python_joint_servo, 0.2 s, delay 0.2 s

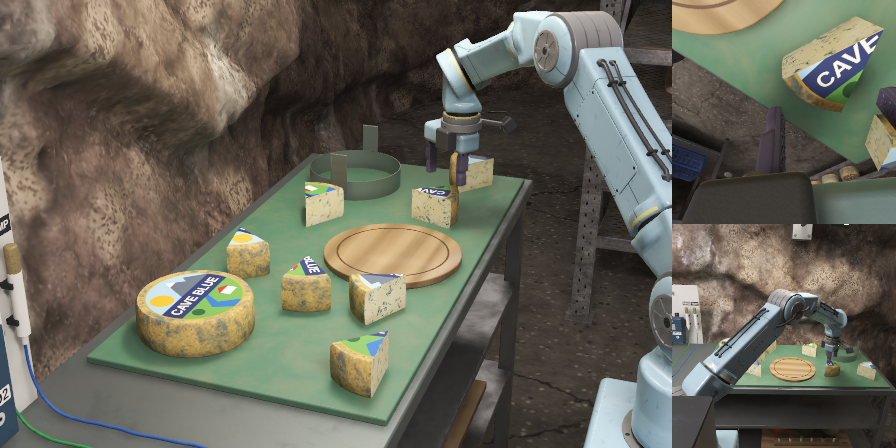R joints 51 50 4 66 -25 77 -122, 485 -481 107, 0 1 -100, 81 -59 0, 72. Torso joints 517. Camera 100 1099 733, 33 -85 -40, -93 -36 -1
arm.servo_j([0.883, 0.865, 0.070, 1.148, -0.435, 1.341, -2.132])
arm.gripper.move(0.072)
torso.move(0.517)

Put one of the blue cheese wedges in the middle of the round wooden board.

arm.servo_j([0.884, 0.925, 0.075, 1.176, -0.407, 1.232, -2.086])
